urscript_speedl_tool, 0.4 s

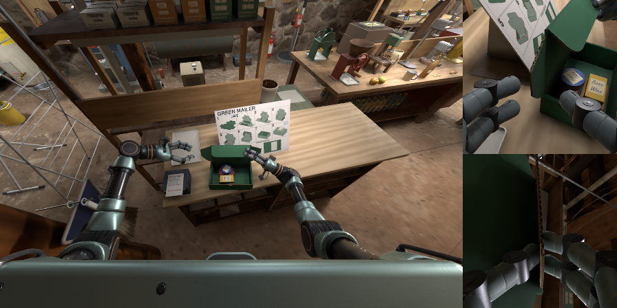R 76 583 446, -86 -29 41, 1 -83 -55, 0, tips 0 -6 145, 12 8 146, -12 7 146. L -194 571 437, 81 47 36, 41 0 -91, 34, tips 0 26 145, 12 -25 147, -12 -25 147. Base. Head 0 53. Camera 1618, 0 80 60, 100 0 0

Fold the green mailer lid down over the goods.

speedl(in_tool([0.000, 0.000, 0.000, 0.00, 0.00, 0.00]), a=5) # right
rq_move(255) # right
set_thumb([0.000, -0.041, 0.022]) # right
set_index([0.000, 0.041, 0.020]) # right
set_middle([0.000, 0.042, 0.021]) # right
speedl(in_tool([0.000, 0.000, 0.000, 0.00, 0.00, 0.00]), a=5) # left
rq_move(185) # left
set_thumb([0.000, 0.000, 0.000]) # left
set_index([0.000, 0.000, 0.000]) # left
set_middle([0.000, 0.000, 0.000]) # left
set_base([0.000, 0.000, 0.000])
set_head([0.00, 0.00])
